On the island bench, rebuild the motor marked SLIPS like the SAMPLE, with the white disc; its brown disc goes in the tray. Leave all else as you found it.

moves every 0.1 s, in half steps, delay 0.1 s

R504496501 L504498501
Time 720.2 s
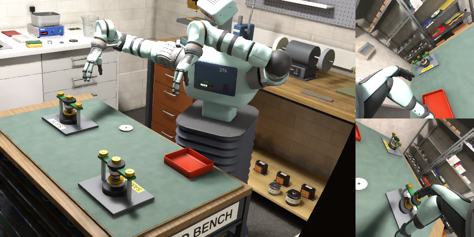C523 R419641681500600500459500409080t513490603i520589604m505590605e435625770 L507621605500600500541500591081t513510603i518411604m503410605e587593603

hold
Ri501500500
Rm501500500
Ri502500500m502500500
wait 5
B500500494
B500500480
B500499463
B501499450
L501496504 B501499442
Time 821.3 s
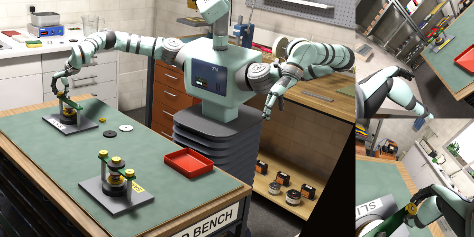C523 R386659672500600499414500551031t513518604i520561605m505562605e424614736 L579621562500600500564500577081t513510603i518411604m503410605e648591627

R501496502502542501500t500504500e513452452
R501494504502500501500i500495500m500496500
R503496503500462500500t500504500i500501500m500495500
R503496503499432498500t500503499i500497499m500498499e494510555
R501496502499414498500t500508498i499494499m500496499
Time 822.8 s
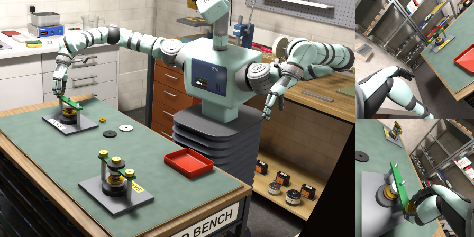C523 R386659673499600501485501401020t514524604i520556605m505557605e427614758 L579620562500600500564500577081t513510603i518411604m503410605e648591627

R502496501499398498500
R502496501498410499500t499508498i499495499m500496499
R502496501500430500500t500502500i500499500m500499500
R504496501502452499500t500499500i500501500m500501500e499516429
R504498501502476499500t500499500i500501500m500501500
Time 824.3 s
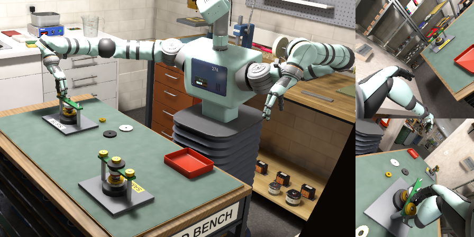C523 R386659672500600501555500417034t513516605i520563606m505563606e423625737 L579621562500600500564500577081t513510603i518411604m503410605e648591627

R501498502500590500500
R503496503498602501500
R504496501498608501500
R504498501498608499500
R504496501498608499500
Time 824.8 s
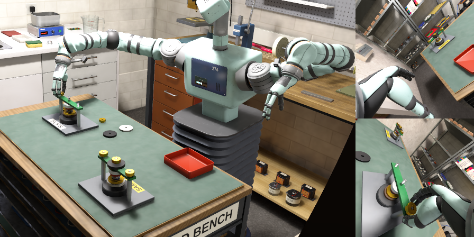C523 R386659673500600501467501405034t513516605i520563606m505563606e426620758 L579620562500600500564500577081t513510603i518411604m503410605e648591627

R502496499500608500500
R501496498499610502500
R500496500499610502500
R500498500499610502500
R500498500500610500500
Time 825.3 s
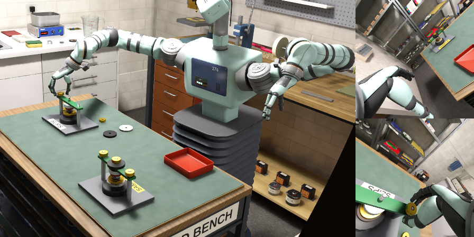C523 R387659673501600500402501480034t513516605i520563606m505563606e425616753 L579620562500600500564500577081t513510603i518411604m503410605e648591627

R502496501502606501500t500503500i499498500m500499500
R502496501504600501500t500508499i499496499m500496499
R502496501502586501500t499506500i500495500m500495500e506466418
R502496501502564501500t499505500i500495500m500495500e511454435
R501494502502532501500i500496500m500495500e512456462
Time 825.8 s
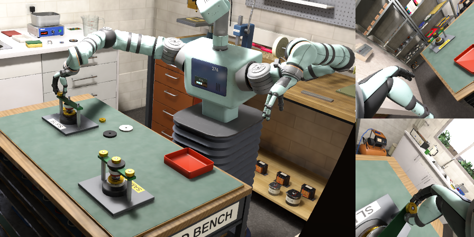C523 R386659672500600499423500564025t513522604i520559605m505559605e424612731 L579621562500600500564500577081t513510603i518411604m503410605e648591627

R501494504500492500500i500499499m500499499
R501496504500456500500t501507498i500497499m500497498
R501496504500428500500t502513496i499495499m500495498
R501496504501410498500t501514495i499494498m500494498
R501496504500400500500t501514496i499493499m500493499
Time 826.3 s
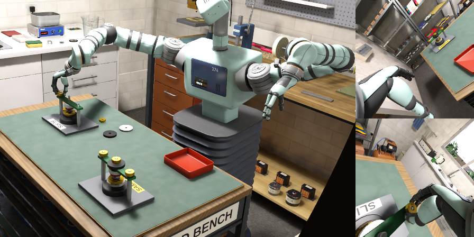C523 R387659672500600500407500537021t513524604i520557605m505557605e425608735 L579620562500600500564500577081t513510603i518411604m503410605e648591628

R501496504498394499500i499492498m500494498
R501496502498390499500
R501496502498388499500
R501496502500390500500
R499496502500390500500
